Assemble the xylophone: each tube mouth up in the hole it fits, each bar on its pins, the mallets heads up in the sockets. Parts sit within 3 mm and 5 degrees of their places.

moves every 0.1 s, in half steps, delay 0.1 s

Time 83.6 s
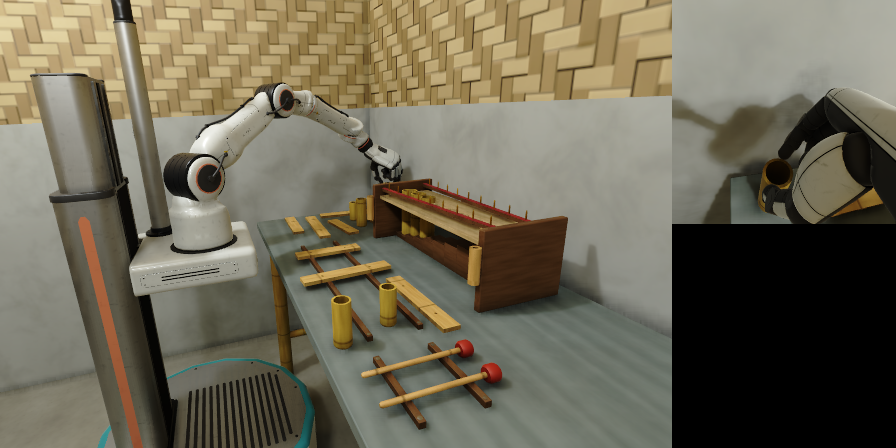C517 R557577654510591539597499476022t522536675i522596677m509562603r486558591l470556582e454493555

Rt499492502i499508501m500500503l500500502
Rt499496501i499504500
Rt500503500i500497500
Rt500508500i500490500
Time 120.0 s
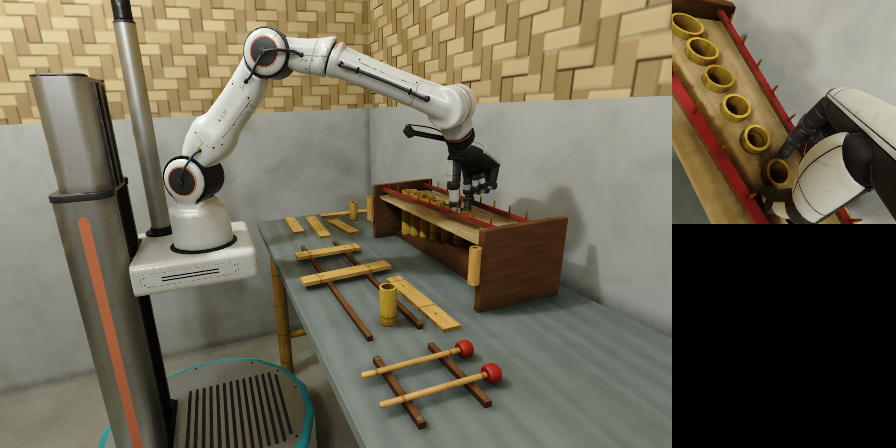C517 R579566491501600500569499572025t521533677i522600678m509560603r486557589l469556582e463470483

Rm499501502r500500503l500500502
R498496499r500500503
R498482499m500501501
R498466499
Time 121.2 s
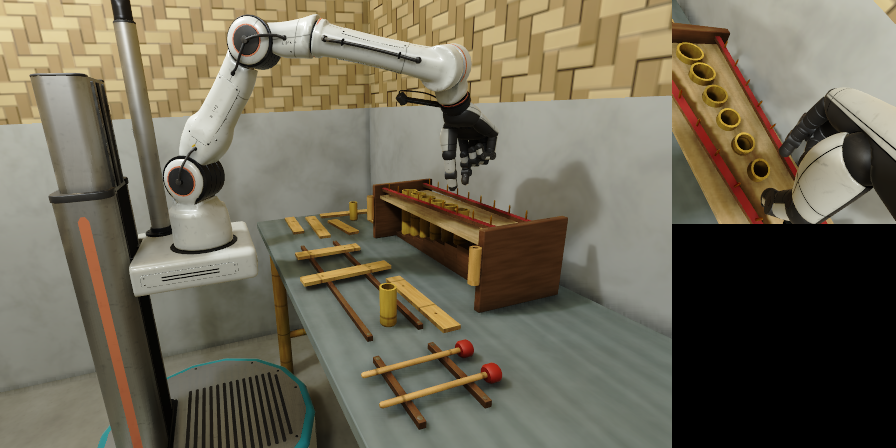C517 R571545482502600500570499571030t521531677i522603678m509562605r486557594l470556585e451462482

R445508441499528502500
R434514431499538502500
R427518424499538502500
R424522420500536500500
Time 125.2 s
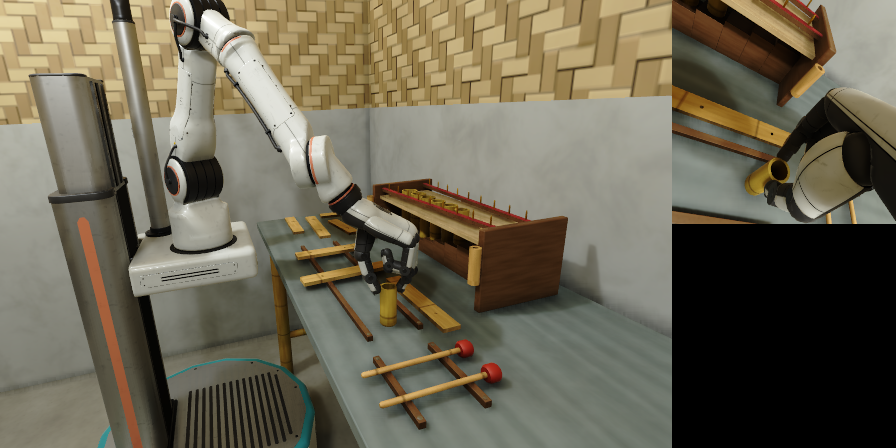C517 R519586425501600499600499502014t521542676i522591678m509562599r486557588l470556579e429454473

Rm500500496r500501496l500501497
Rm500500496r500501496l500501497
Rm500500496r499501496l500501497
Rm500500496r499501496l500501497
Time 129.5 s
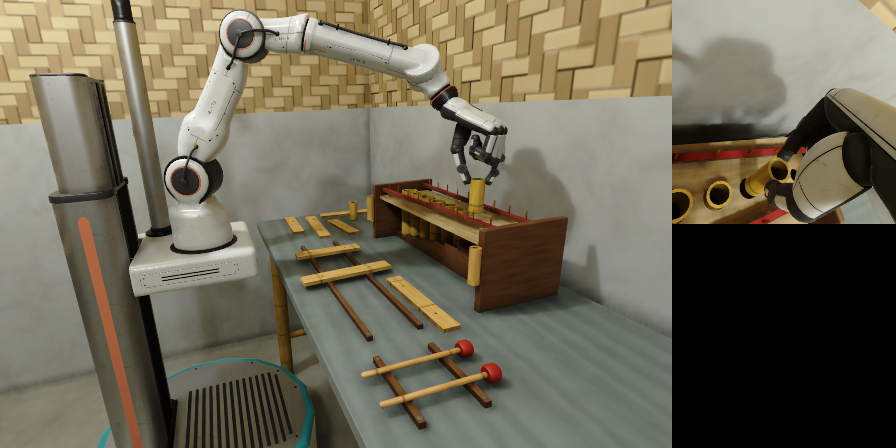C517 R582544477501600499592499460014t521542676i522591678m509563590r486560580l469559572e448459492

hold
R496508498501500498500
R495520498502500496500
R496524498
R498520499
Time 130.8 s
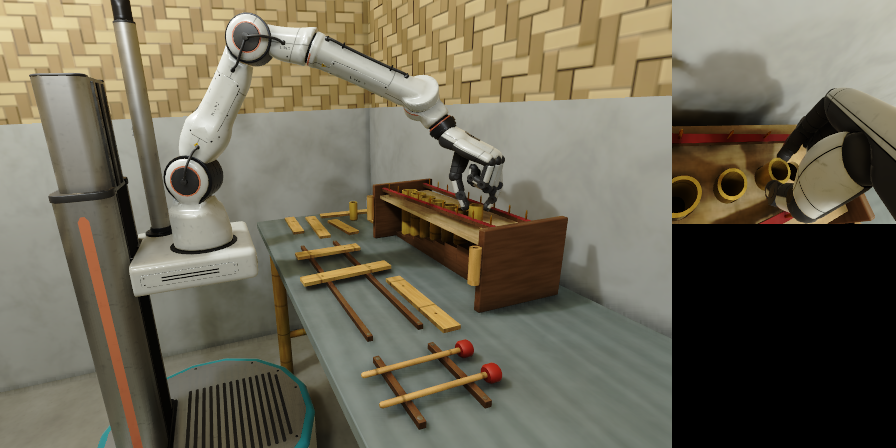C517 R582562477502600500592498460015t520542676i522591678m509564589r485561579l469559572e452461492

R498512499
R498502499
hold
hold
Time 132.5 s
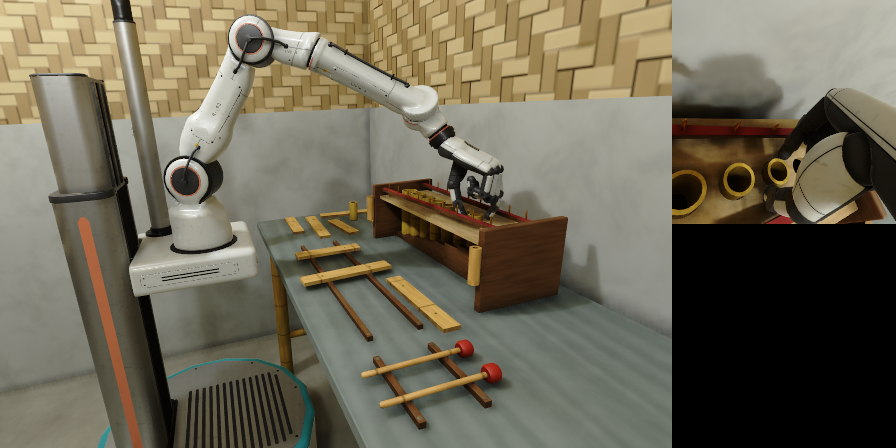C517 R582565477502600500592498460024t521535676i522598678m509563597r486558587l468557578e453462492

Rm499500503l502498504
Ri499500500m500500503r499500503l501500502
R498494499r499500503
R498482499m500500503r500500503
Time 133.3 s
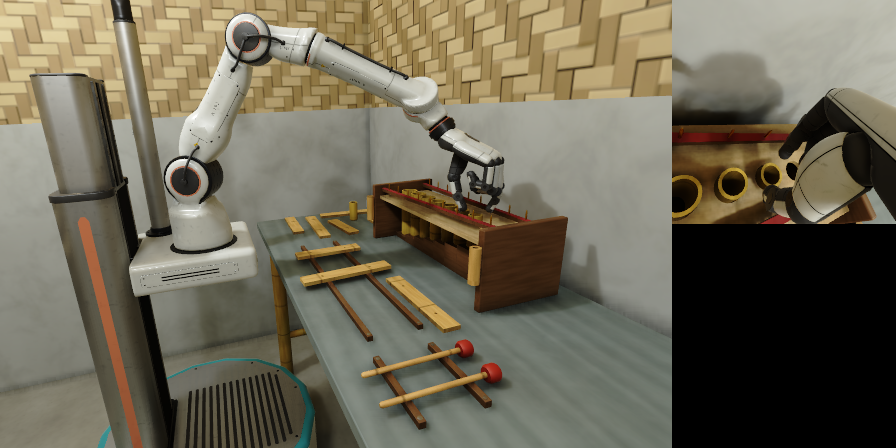C517 R582557477503600500592497460024t521535676i521598678m509562605r486557593l470556584e449460492

R488442527t500497500i500502500
R474454554i500503500
R462464577
R454476593
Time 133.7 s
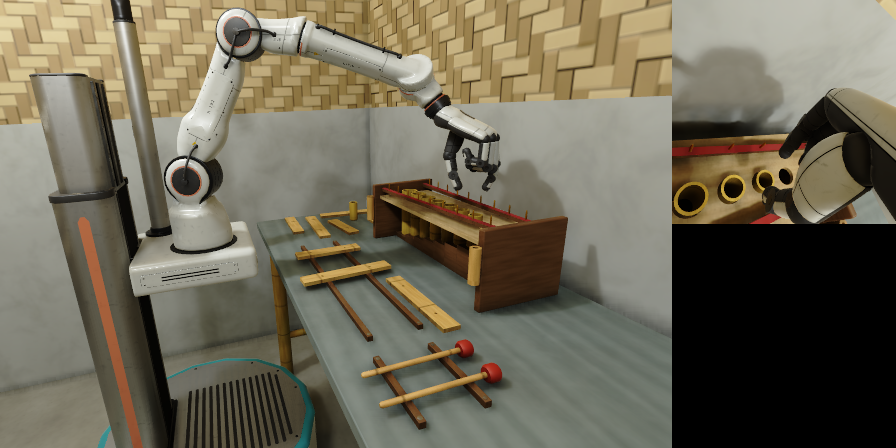C517 R578546485503600500592497460027t521533676i521601678m509562605r486557594l470556584e442456495

R454484600t501499500
R451494605499502502500
R450498603501504503500
R450502603
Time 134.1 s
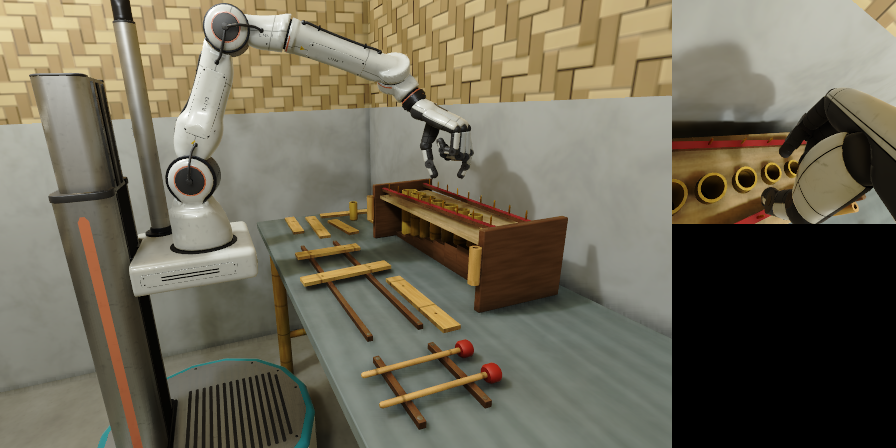C517 R569543507503600498591497459029t521532676i521601678m509562605r486557594l470556584e435453500

R450504603501502503500
R453504602501502503500
R451508601501502503500
R451510601
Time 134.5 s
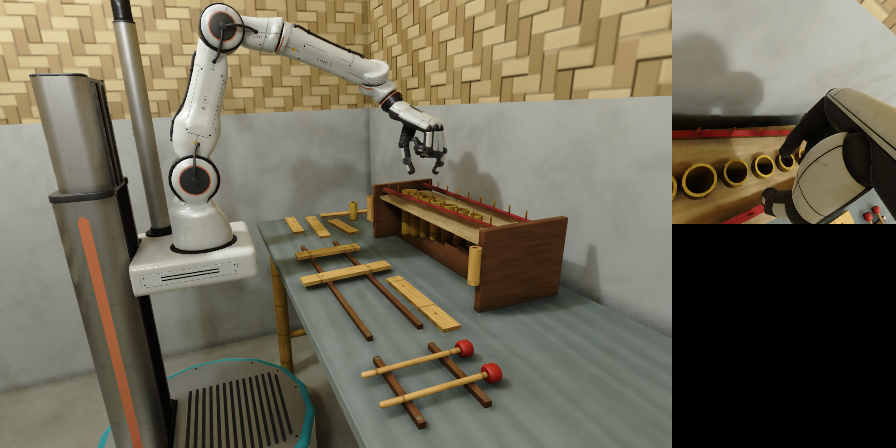C517 R558544529503600499590497457029t521532676i521601678m509562605r486557594l470556584e431453505

R451510601501502503500
R453510602
R454512600
R450514603503500503500
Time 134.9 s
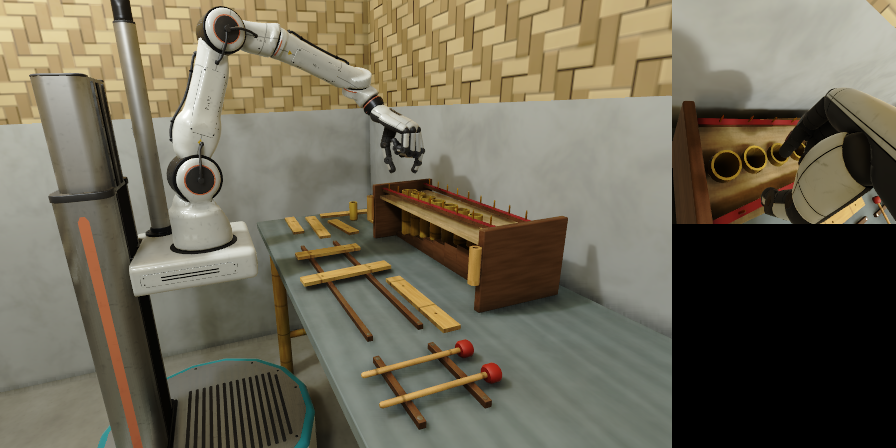C517 R548546552502600498590497456029t521532676i521601678m509562605r486557594l470556584e431454511

R452514599503502503500
R454516600
R454518600501502503500
R452522599
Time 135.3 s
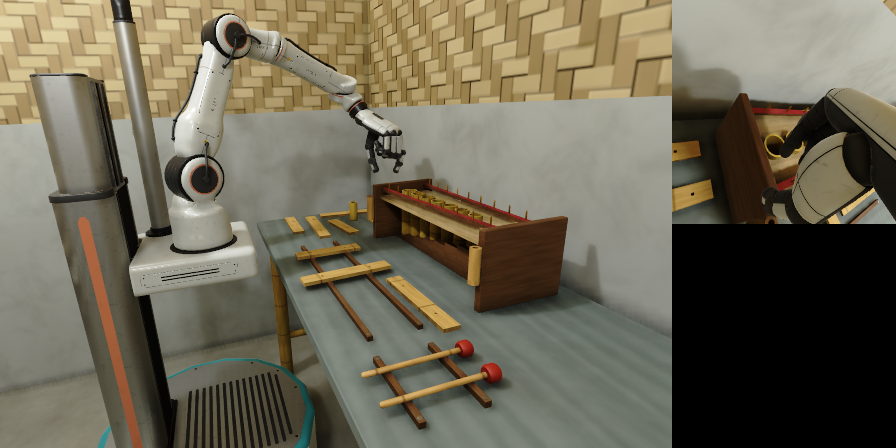C517 R538550574501600499589498454029t521532676i521601678m509562605r486557594l470556584e433456520

R453524597502502501500
R453528595502502501500
R453534595501502503500
R457540592
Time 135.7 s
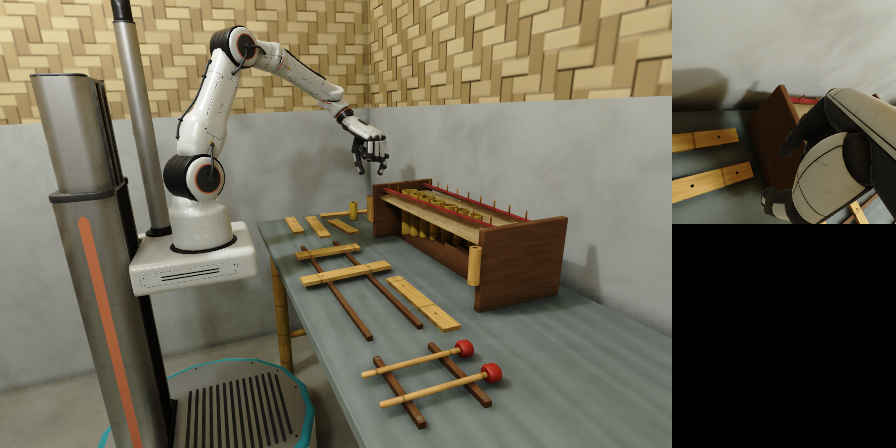C517 R528555595501600498588498452029t521532676i521601678m509562605r486557594l470556584e435462532

R459546589
R459558583
R465566570
R475570552
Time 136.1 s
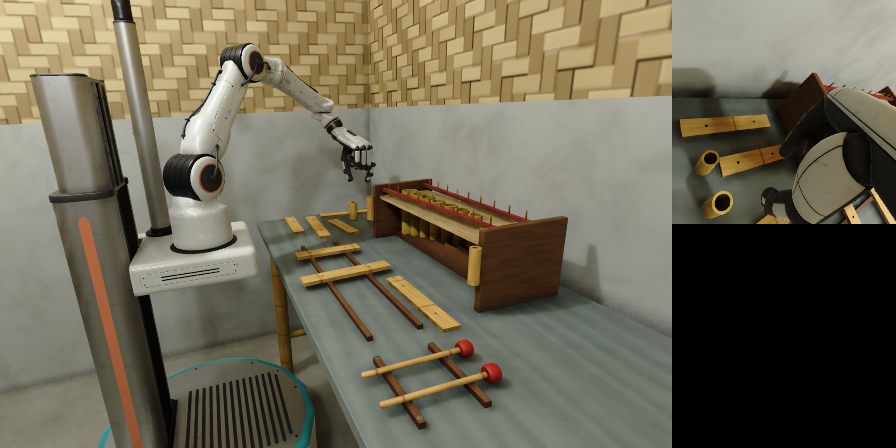C517 R520567614500600498588498452029t521532676i521601678m509562605r486557594l470556584e436471545

R483568534
R492552514
R497534503
R501516498
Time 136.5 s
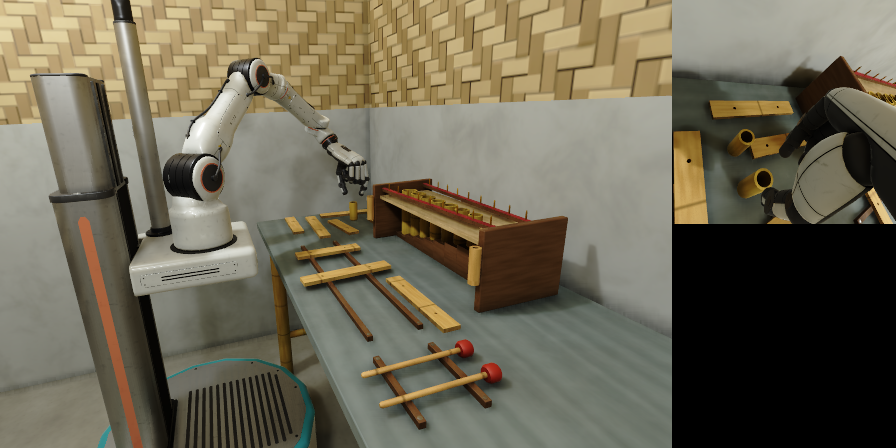C517 R516580621500600498588499452029t521532676i521601678m509562605r486557594l470556584e438476551

hold
R499498497
hold
Rt500502501i500496500
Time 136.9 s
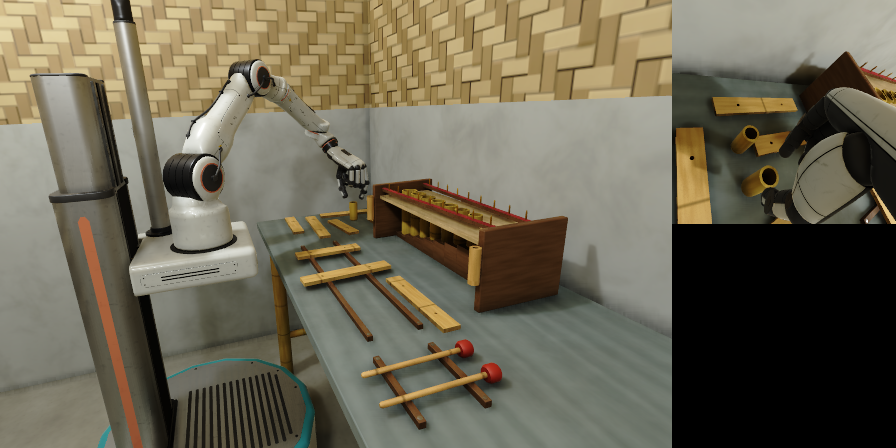C517 R516582621500600499588499452029t521532676i521601678m509562605r486557594l470556584e438476551

R499506497t500503500i500496499
R499516497503500499500t500511498i501488498m500500497r500501497l500500498
R497522497t500503499i500497499m500500501r500501500l501500500
R497522497t501508498i501492498m500500498r500500498l500500498
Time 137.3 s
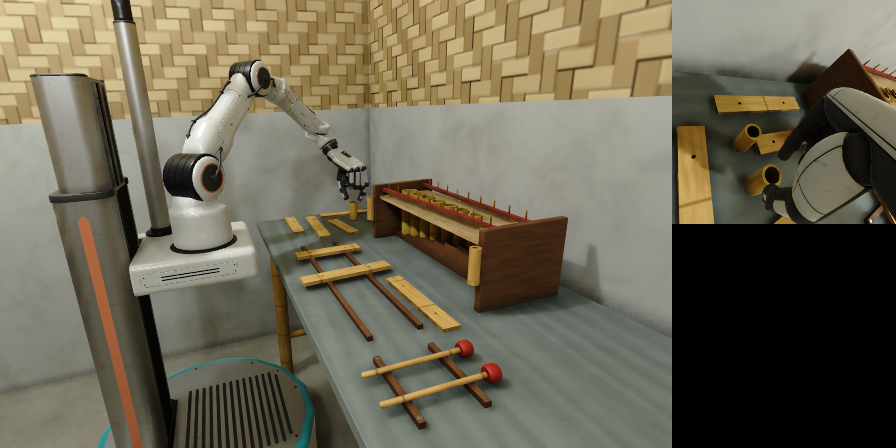C517 R516585621501600500588499452017t522539675i522593677m509562603r486558592l470556583e438477551

R499520497t500496501i499505501m500500502r500499502l500500501
R499516497
R499508497
hold
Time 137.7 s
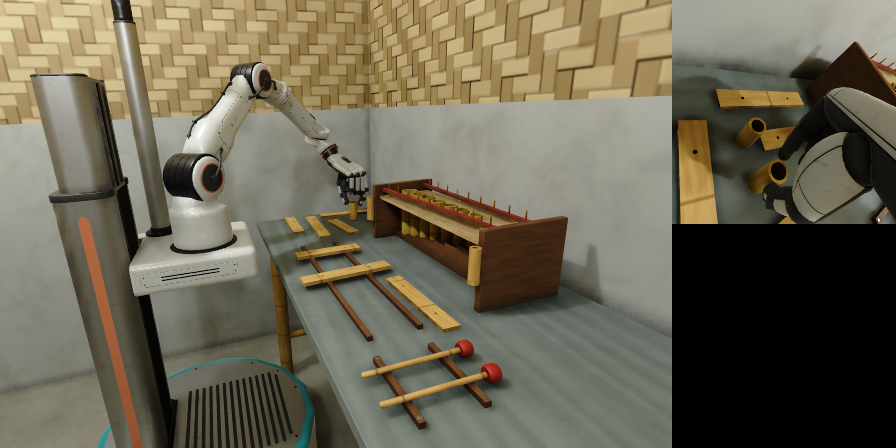C517 R516589621501600500588499452022t521536676i522597678m509562605r486557594l469556584e438478552

hold
Rt500503500i500498500
Rt500508500i500492500
Rt500501500i500499500
Rt500507499i500494499m500500498r500501498l501500499
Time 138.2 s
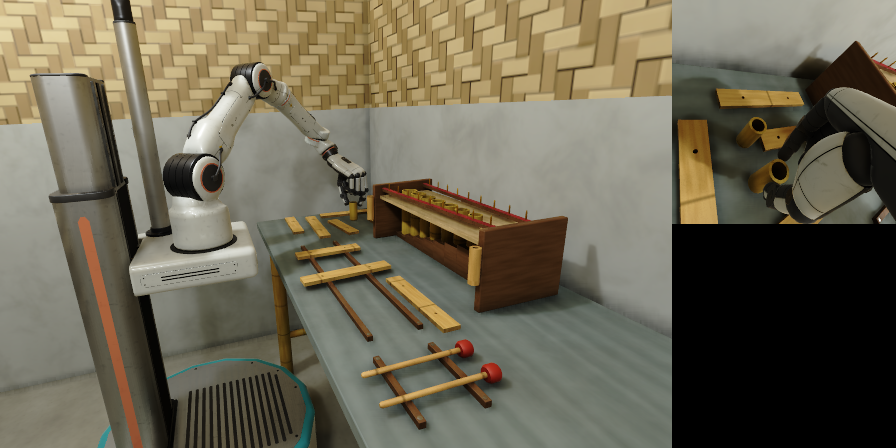C517 R516589621501600500588499452016t522540676i522593678m509562605r486557594l469556584e438478552

Rt501515496i502485496m500500495r500500496l501501496
Rt502524493i503477493r500500496
Rt502523493i503478493m500500495r500500496l501501496
Rm500500496r500500496l501501497
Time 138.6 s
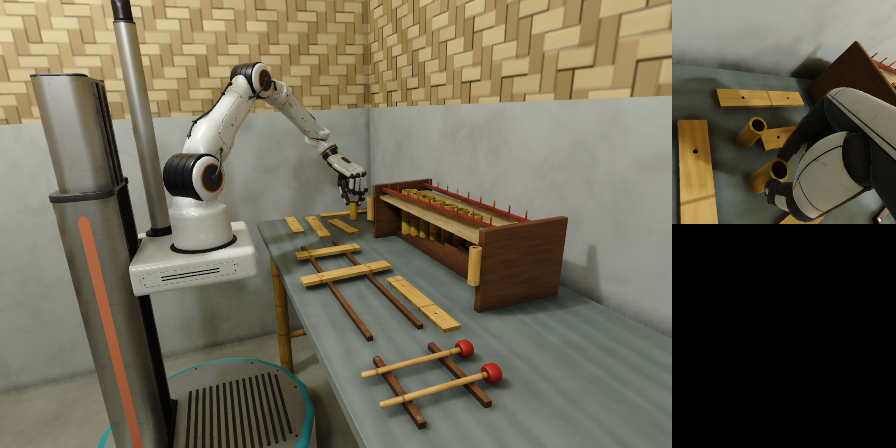C517 R516589621501600500588499452012t522543676i522590677m509562600r486557589l470557580e438478552

Rm500500496r500501496l501501497
Rm500500496r500501496l500501497
Rm500500496r500501496l500501497
Ri504478493m500500496r500501496l500501497
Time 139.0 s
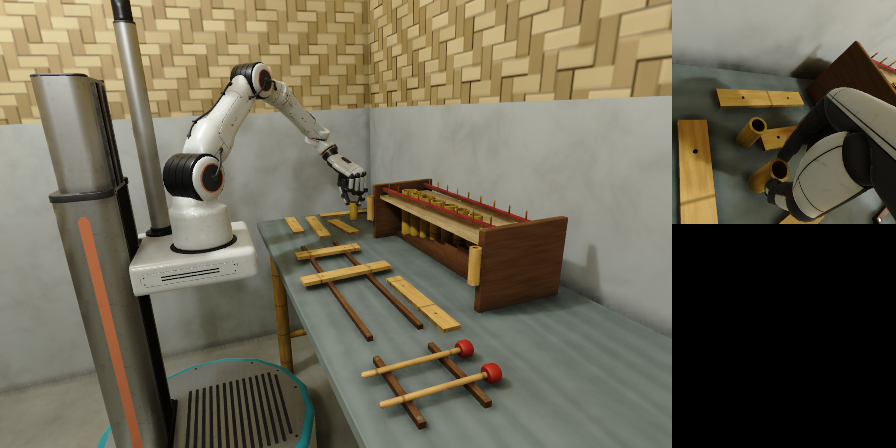C517 R516589621501600500588499452012t522543676i522590677m510562595r486558584l470558576e438478552

Rm500500496r499501496l500501497
hold
Rm499501497r499502498
hold
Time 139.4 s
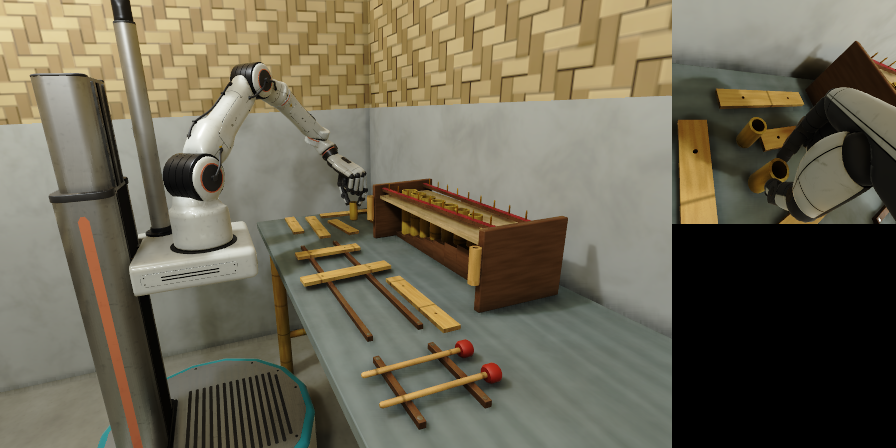C517 R516589621501600500588499452012t522543676i522590677m509563590r486559580l469559573e438478552

hold
R499482497
R499462497
R500438496
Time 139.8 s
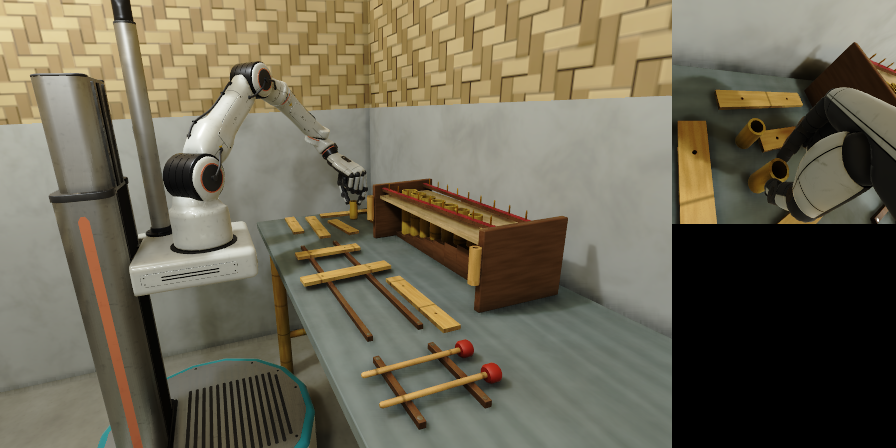C517 R516585621501600500588499452012t522543676i522590677m509563589r485560580l469559573e438477551

R501422492
R506404485
R510398474
R516396459
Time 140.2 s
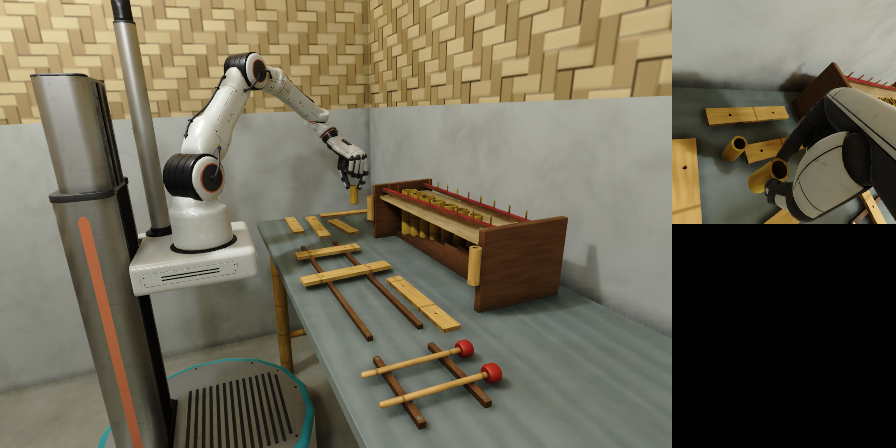C517 R518566618501600500588499452012t522543676i522590677m509563589r485560580l469559573e435470545

R522402446
R527414433
R533424425
R538434414
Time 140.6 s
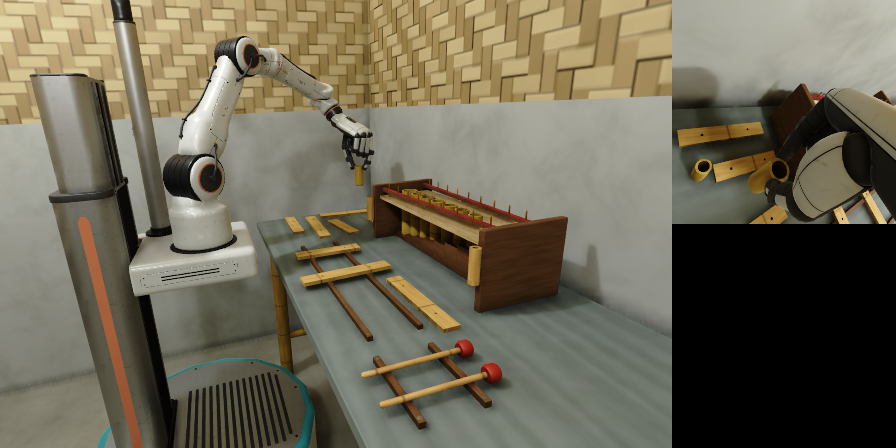C517 R524548605501600500588500452012t522543676i522590677m509563589r485560580l469559573e433462533

R539446406
R540458404498502499500
R541464402498504499500
R543472399498504499500
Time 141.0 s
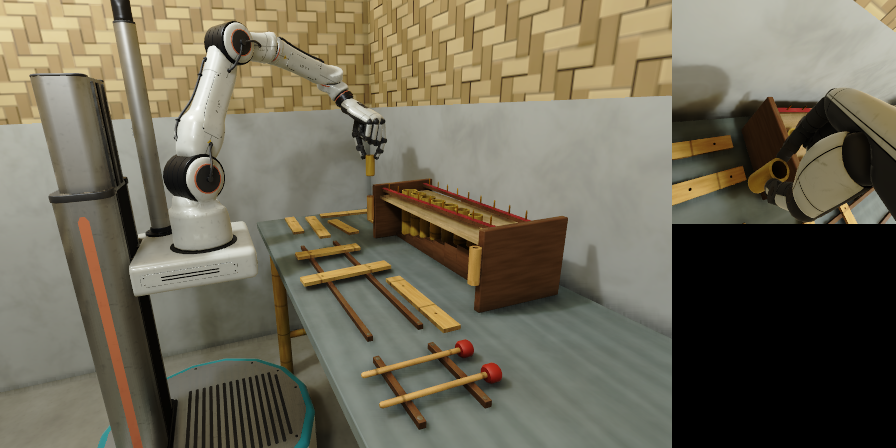C517 R533538585500600500587500451012t522543676i522590677m509563589r485560580l469559573e431456521

R543478397498504499500
R543484397
R544488395
R545494393498504499500
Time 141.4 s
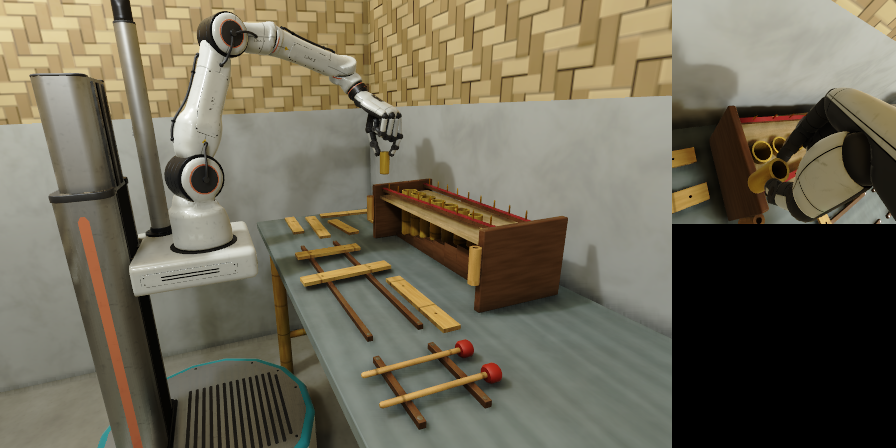C517 R542534563500600500587500450012t522543676i522590677m509563589r485560580l469559573e430454512

R545496393
R544500395
R544500395499502497500
R544502395
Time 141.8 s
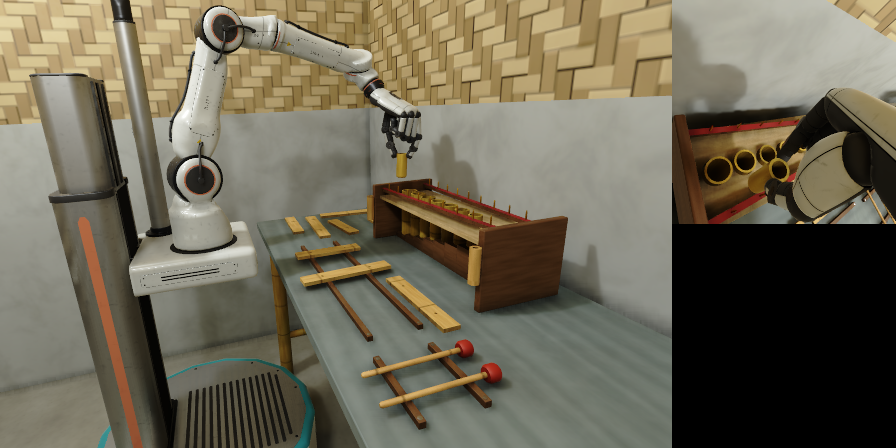C517 R552535540500600500586500449012t522543676i522590677m509563589r485560580l469559573e430453506

R546502396499502497500
R545502398499504497500
R545502398
R544502395
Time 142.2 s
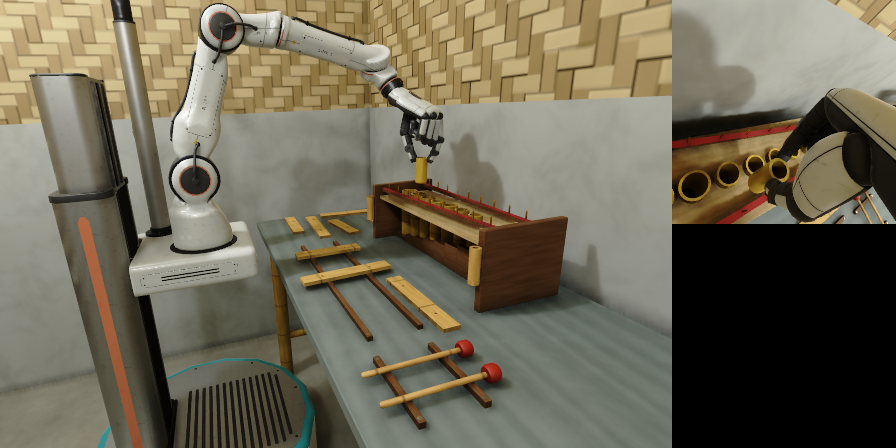C517 R562535518500600500585500447012t522543676i522590677m509563589r485560580l469559573e433453502

R544504395498502499500
R545504398
R545502398499502497500
R545502398
